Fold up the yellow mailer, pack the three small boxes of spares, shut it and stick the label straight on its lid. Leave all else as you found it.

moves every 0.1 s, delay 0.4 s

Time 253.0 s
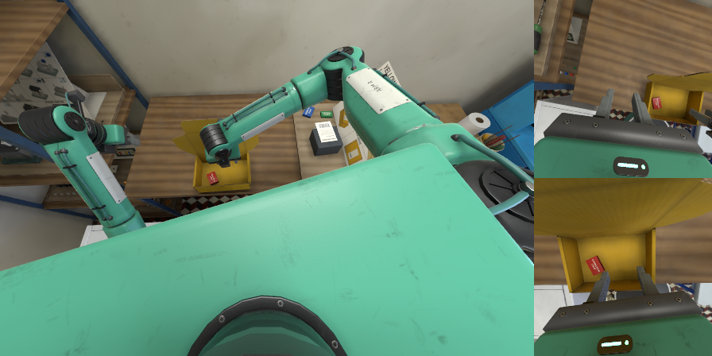C566 R466656339496598521599500515051e548575356 L389622338497591542600500509034e408640253 E482566

R552486512500517499500
R552487514500517499500
R549492519500517500500
R546498526500517500500e544492486
R542504533500517499500e534491488
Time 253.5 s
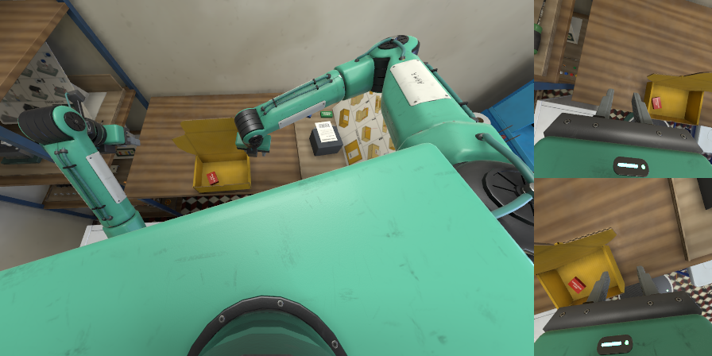C566 R494648345503598521599500484051e575570356 L389622338497591542600500509034e408640253 E482566

R538507538500517499500
R534509540500517500500
R533510539500516500503
R534510539500516500500
R534510540500517500500e511499494
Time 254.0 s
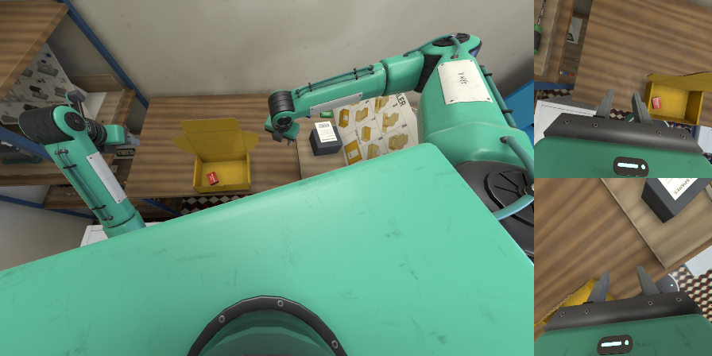C566 R519647359510598519589500454051e600565350 L389622338496591542600500509034e408640253 E482566

R534510539500517500500e507499496
R533509539501516499500e505500497
R534510540501516499500
R534510540500516500500
R533510539500516500500
